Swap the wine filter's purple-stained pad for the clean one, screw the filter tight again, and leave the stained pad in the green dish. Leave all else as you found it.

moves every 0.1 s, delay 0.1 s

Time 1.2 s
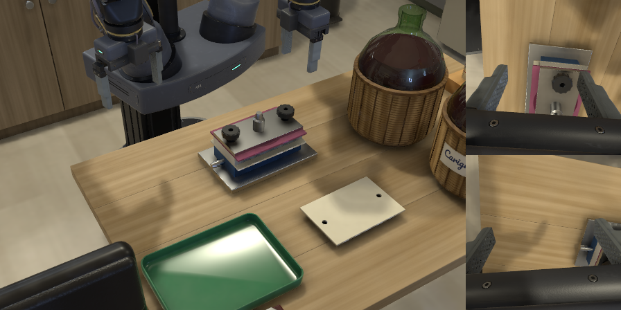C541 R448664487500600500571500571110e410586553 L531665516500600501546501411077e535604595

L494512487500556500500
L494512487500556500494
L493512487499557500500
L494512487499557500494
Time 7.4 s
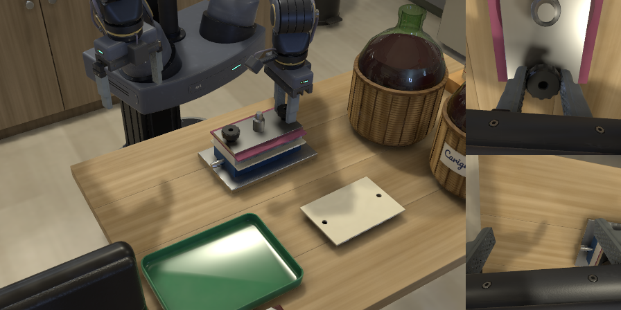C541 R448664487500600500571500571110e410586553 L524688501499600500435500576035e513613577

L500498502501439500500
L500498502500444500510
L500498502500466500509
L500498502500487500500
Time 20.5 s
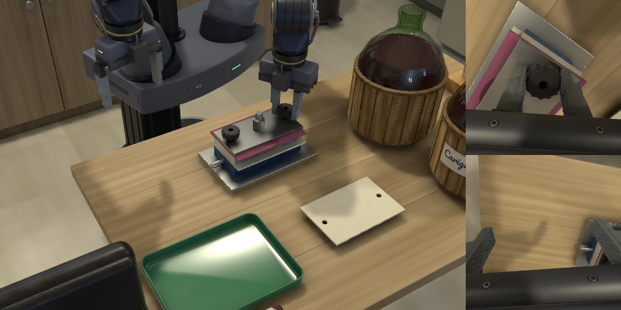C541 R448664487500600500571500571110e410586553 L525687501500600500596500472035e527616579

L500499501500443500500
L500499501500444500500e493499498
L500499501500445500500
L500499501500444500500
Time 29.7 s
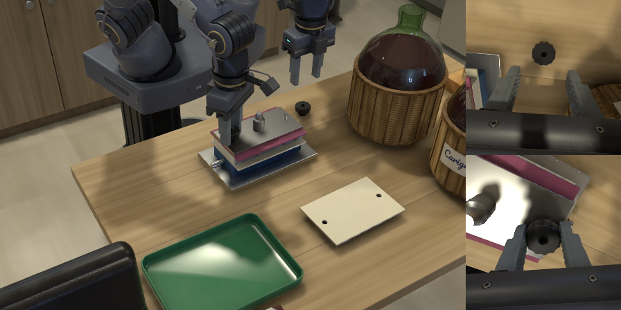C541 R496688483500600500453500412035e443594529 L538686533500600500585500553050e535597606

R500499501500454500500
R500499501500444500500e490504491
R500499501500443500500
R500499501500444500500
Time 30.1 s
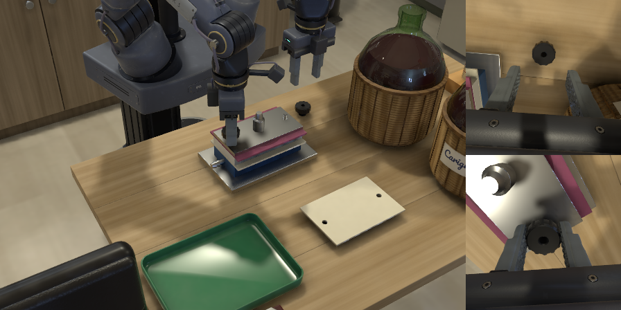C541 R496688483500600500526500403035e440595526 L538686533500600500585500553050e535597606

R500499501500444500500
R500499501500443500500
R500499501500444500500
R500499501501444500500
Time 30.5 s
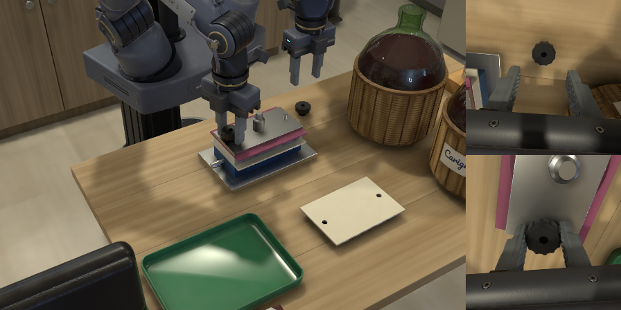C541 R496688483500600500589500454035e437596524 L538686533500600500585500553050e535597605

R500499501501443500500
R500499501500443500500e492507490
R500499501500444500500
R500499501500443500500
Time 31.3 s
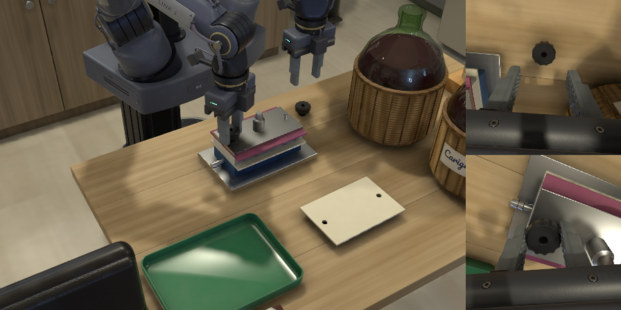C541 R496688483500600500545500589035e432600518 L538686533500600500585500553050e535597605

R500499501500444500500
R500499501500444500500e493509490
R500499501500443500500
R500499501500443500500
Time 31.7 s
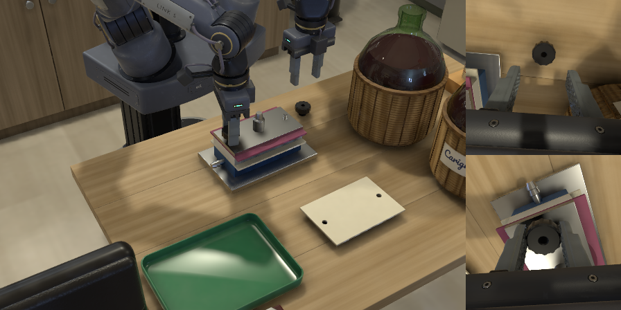C541 R496688483500600500455500589035e429604514 L538686533500600500585500553050e535597605

R500499501500443500500
R500498501500443500500
R500498501500444500500
R500498501500445500500e494512490
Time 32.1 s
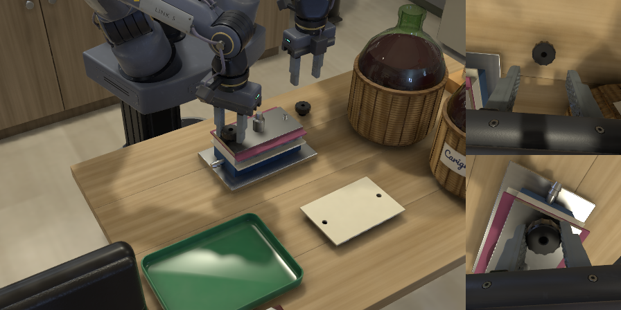C541 R496688483500600500404500527035e426607511 L538686533500600500585500553050e535597605

R500498501500443500500
R500498501500443500500
R500498501500443500500
R500498501500443500500
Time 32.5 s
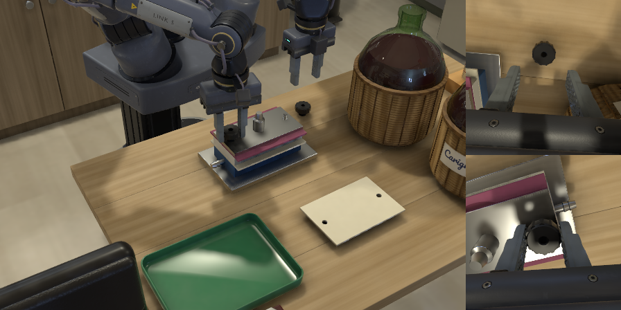C541 R496688483500600499416500446035e423611508 L538686533500600500585500553050e535597606

R500498501500447500510e495513490
R500498501500466500509
R500498501500488500500
hold
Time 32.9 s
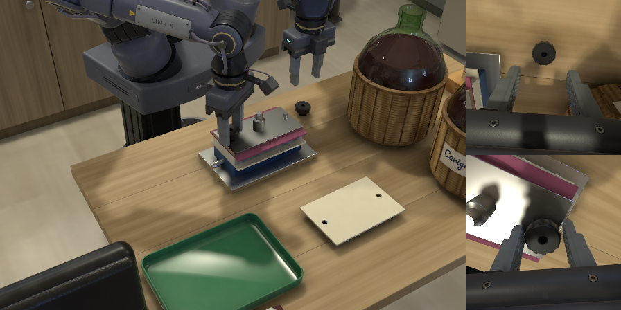C541 R496688483500600499453500412045e422615505 L538686533500600500585500553050e535597606

R500500502500504500500
R500500502500524500500
R500499501500545500500
R500499501500554500500
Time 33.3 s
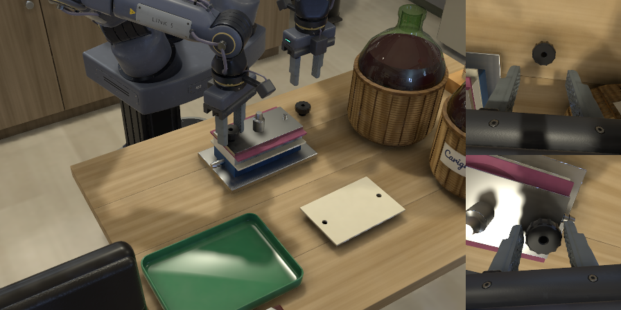C541 R496688483500600500426500432044e423612507 L538686533500600500585500553050e535597605

R500499501500556500500
R499499501500557500500e506492506
R500499501500557500500
R500499502500558500500
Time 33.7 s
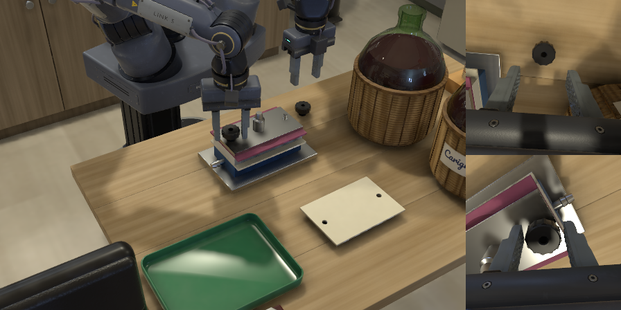C541 R496688483500600500400500509044e425608510 L538686533500600500585500553050e535597605

R500499501500557500500
R499499501500557501500
R500499501500556501500
R500499501500557500500e506495505
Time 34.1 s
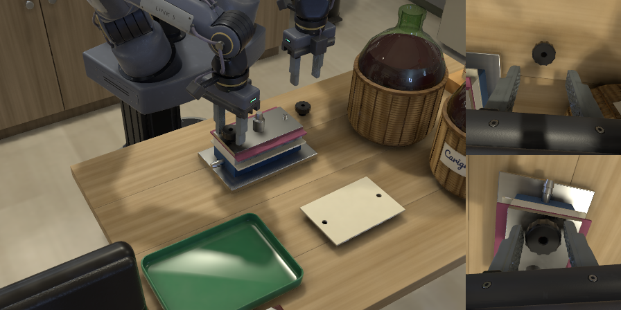C541 R496688483499600500441499581044e429604514 L538686533500600500585500553050e535597605

R500499501499556500500
R500499501499557500500 L500499501
R500498502500557500500
R499499501500557500500
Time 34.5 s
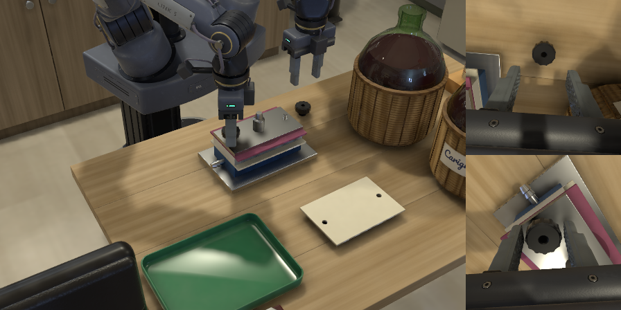C541 R496688483500600500520500598044e431601517 L538686533500600500585500553050e535597605

R500499501500557500500
R501499501500556500500e505497504
R500499501500557500500
R499499501500557500500
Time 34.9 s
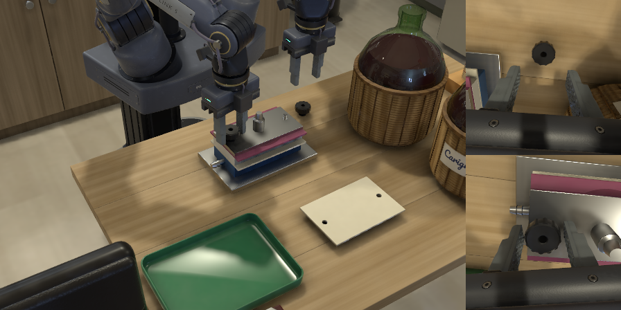C541 R496688483500600501587500549044e433599520 L538686533500600500585500553050e535597606

R500499501500555500500
R500499501500555500500
R500499501500556500500
R500499501500556500500
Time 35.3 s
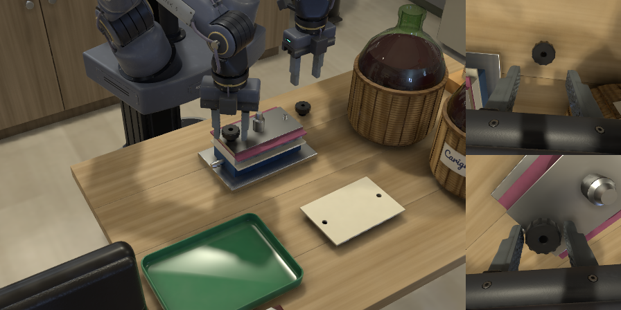C541 R496688483500600501598500479044e436597522 L538686533500600500585500553050e535597606

R500499501500557500500
R500499501499556500500e505497504
R500499501499556500500
R500499501500556500500
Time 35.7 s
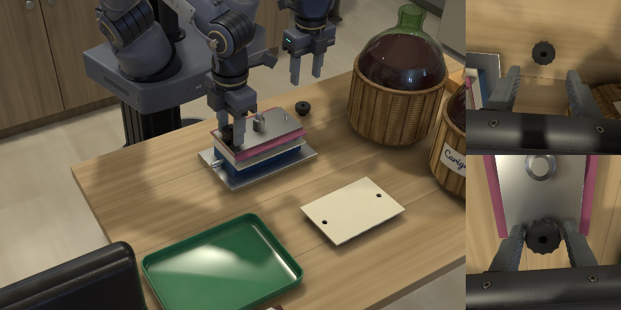C541 R496688483501600500540500408044e439595526 L538686533500600500585500553050e535597605

R500499502500557500500
R500499501500557500500
R500499501500552500478
R500499501500533500500
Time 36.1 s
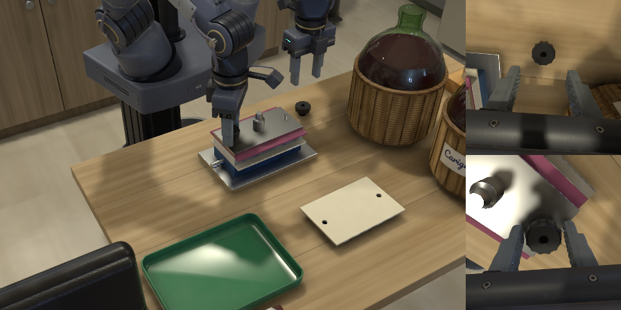C541 R496688483500600500468500405044e441594528 L538686533500600500585500553050e535597605

hold
R499499501500502500500
hold
hold
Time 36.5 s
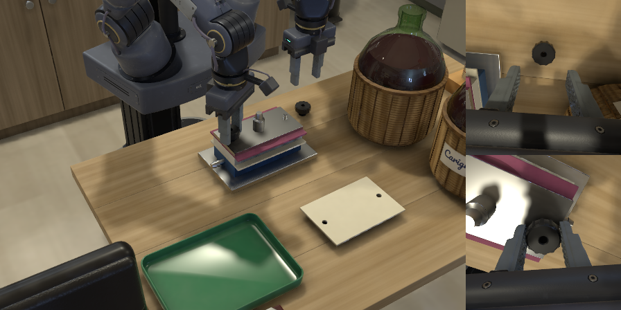C541 R496688483500600500450500413035e443593529 L538686533500600500585500553050e535597605

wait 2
R500499501500476500500
R500499501500453500500
R499499501500443500500e491505491
R499499501500444500500
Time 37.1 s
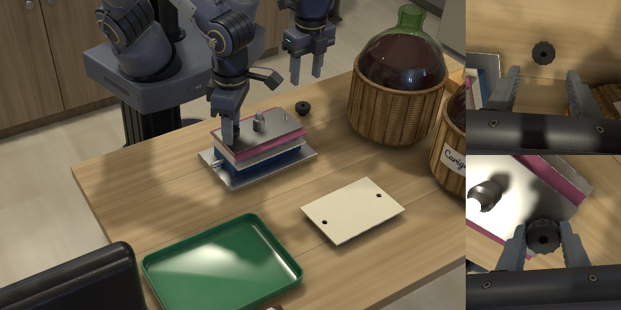C541 R496688483500600500493500400035e440594527 L538686533500600500585500553050e535597605

R499499501500444500500
R500499501500443500500
R500499501500443500500
R500499501500444500500
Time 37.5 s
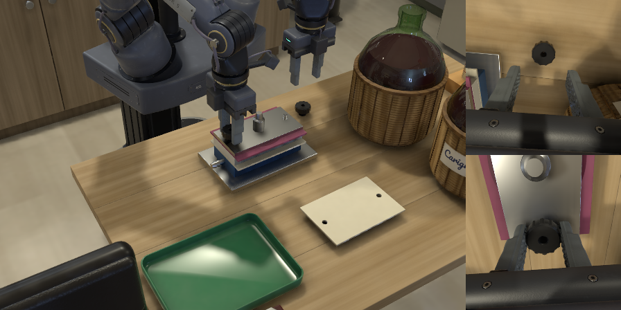C541 R496688483500600500569500427035e438596524 L538686533500600500585500553050e535597606

R500499501500442500500
R500499501500443500500e492506490
R500499501500444500500
R500499501500444500500
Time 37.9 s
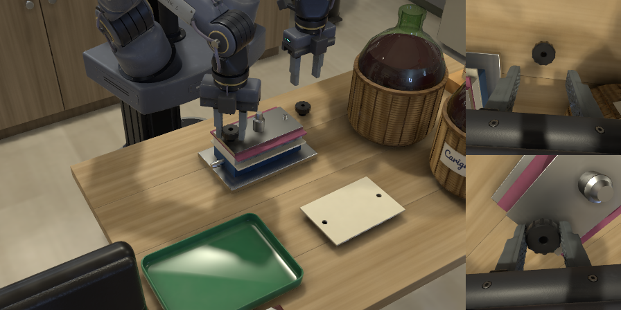C541 R496688483500600500600500503035e434598521 L538686533500600500585500553050e535597605

R500499501500443500500
R500499501500443500500
R500499501500443500500
R500499501500444500500
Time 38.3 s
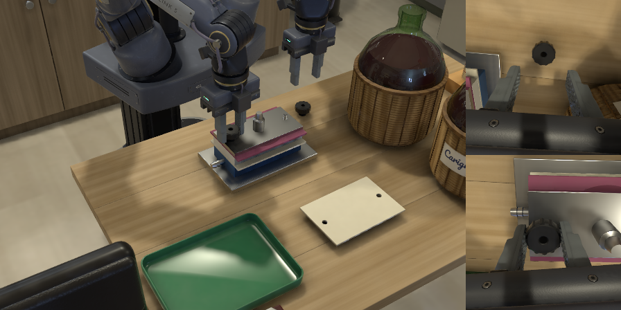C541 R496688483500600500571500570035e433599519 L538686533500600500585500553050e535597605

R500499501500443500500e493509490
R500499501500444500500
R500499501500442500500
R500499501500443500500
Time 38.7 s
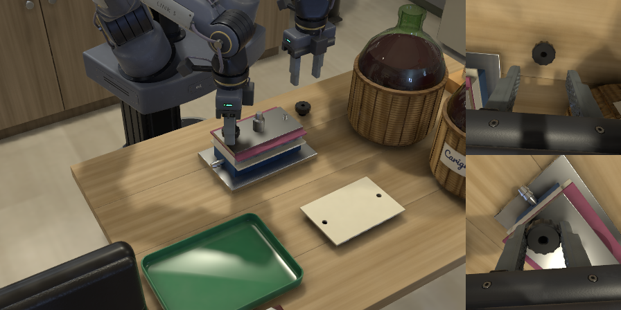C541 R496687483500600500487500599035e429603515 L538686533500600500585500553050e535597605

R500499501500443500500
R500499501500444500500
R500499501500443500500
R500499501500443500500e494511489
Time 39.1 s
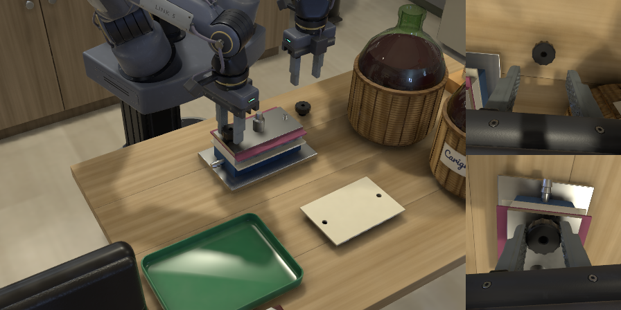C541 R496687483500600500417500556035e427606512 L538686533500600500585500553050e535597605

R500499501500443500500
R500499502500443500500
R500499502500443500500
R500499502500442500500
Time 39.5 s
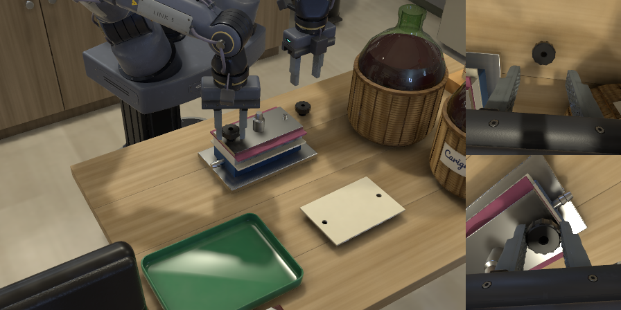C541 R496687483500600500403500475035e424610509 L538686533500600500585500553050e535597605

R500499501500444500500e495514490
R500499501500448500510
R500499501500466500509
hold
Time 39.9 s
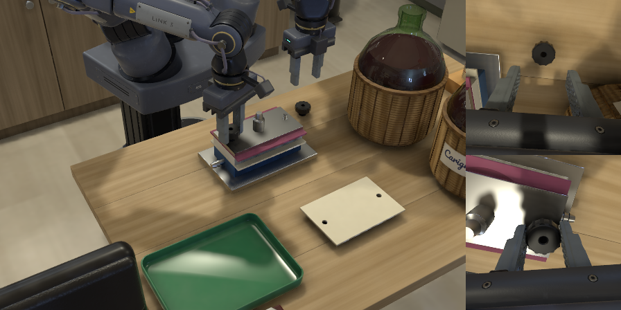C541 R496687483500600500449500414035e422614505 L538686533500600500585500553050e535597606

hold
R500499501500504500500
R500499501500523500500
R500499502500545500500
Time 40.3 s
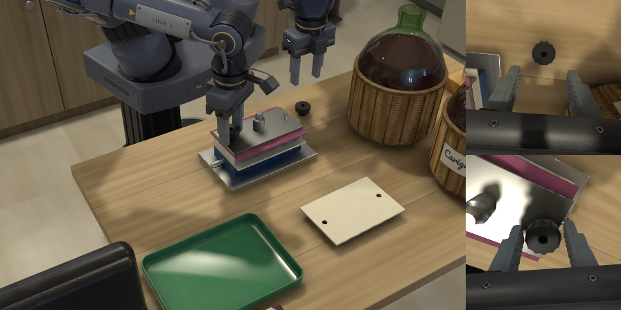C541 R496687483500600500447500415044e422613506 L538686533500600500585500553050e535597606

R500499502500555500500e506491506
R500499501500556500500
R499499501500556501500
R500499501499556501500
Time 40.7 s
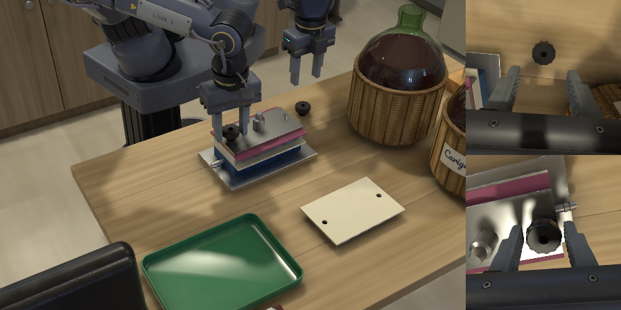C541 R496687483500600500402500478044e425609509 L538686533500600500585500553050e535597605

R500499501499557500500
R500499501500557500500e505493506
R500499501500556500500
R500499501500557500500
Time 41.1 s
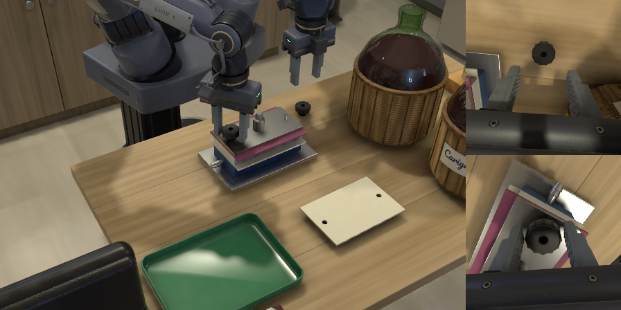C541 R496687483500600500418499558044e427605513 L538686533500600500585500553050e535597605

R500499502500557500500
R499499501500556500500
R500499501500556500500e506496505
R500499501500557500500
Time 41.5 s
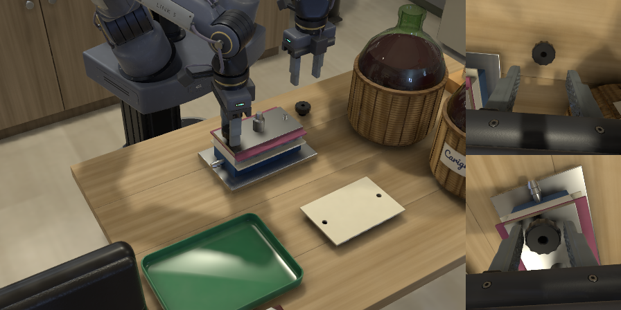C541 R496687483500600500489500599044e430602516 L538686533500600500585500553050e535597605

R500499501500556501500
R500499501500555500500
R500499501500556500500
R500499501500557500500
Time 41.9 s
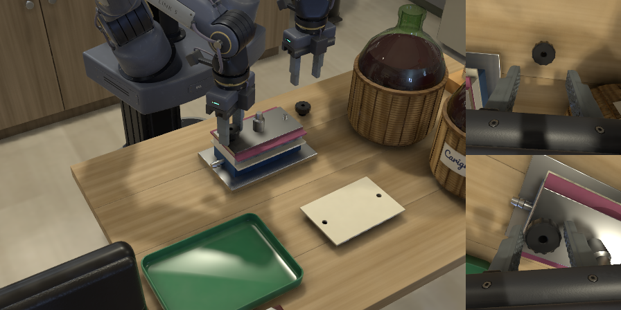C541 R496688483500600501566499575044e433599519 L538686533500600500585500553050e535597605

R500499501500557500500e506496505
R500499501500556500500
R500499501500557500500
R500499502500556500500
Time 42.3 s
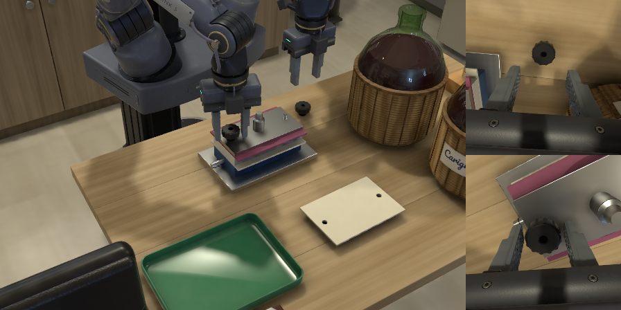C541 R496687483500600501599500510044e435598521 L538686533500600500585500553050e535597605

R499499501500557501500
R500499501500557501500e506497504
R500499501499557500500
R500499501499557500500
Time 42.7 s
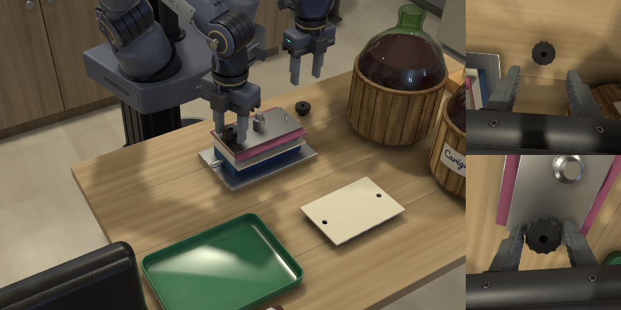C541 R496687483500600501567500426044e438595525 L538686533500600500585500553050e535597605

R500499501500557500500
R500499501500556500500
R500499501500556500500
R500499501500553500478
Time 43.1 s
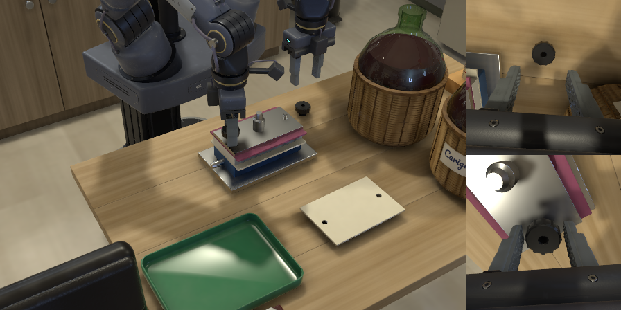C541 R496687483500600500489500401044e442594528 L538686533500600500585500553050e535597605

R499499501499533500500
R500499501499513500500
hold
hold
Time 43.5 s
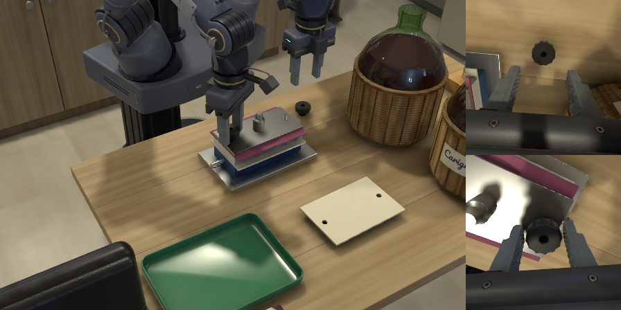C541 R496687483500600499451500413035e443593529 L538686533500600500585500553050e535597605

hold
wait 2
R500500501500476500500e495504494
R500499501500453500500
R500499501500444500500
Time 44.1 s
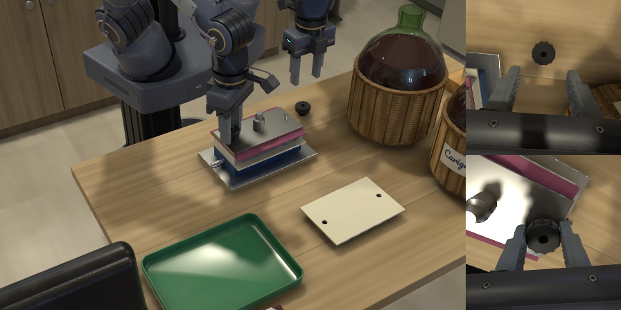C541 R496687483500600499472499404035e441594528 L538686533500600500585500553050e535597605

R500499501500443500500
R500499501500443500500
R500499501500443500500
R500499501500444500500
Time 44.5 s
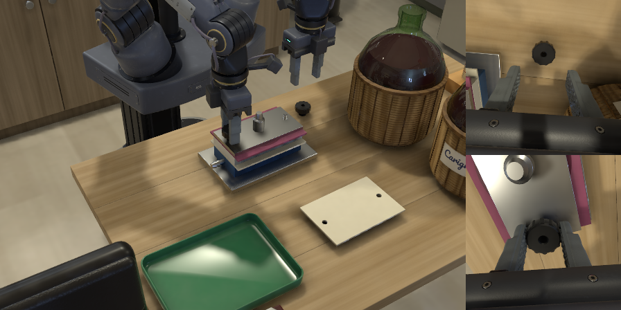C541 R496687483501600500553499415035e438595525 L538686533500600500585500553050e535597606

R500499501500444500500e493506490
R500499501500443500500
R500499501500443500500
R500499501500443500500
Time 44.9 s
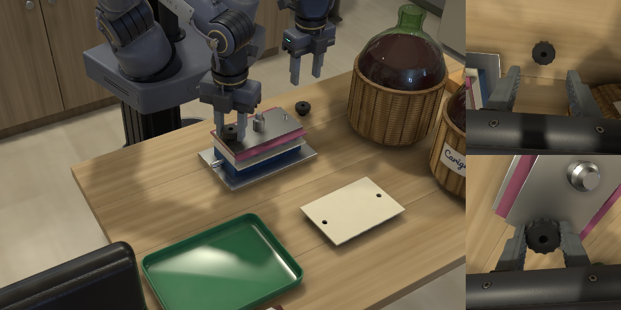C541 R496687483501600500599499483035e435597522 L538686533500600500585500553050e535597605

R500499501500444500500
R500499501500444500500
R500499501500443500500
R500499501500443500500e493507491
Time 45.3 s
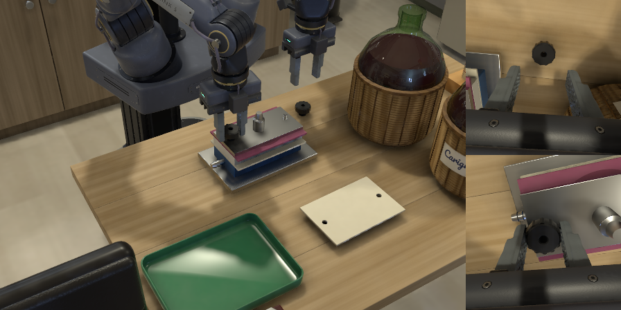C541 R496687483500600501579499561035e433599519 L538686533500600500585500553050e535597605

R500499501500443500500
R500499501500443500500
R500499501500443500500
R500499501500443500500
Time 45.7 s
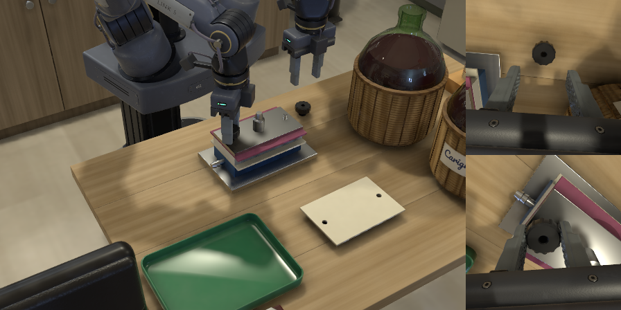C541 R496687483500600501507500600035e430602516 L538686533500600500585500553050e535597605

R500499501500444500500e493509491
R500499501500444500500
R500499501500443500500
R500499501500444500500
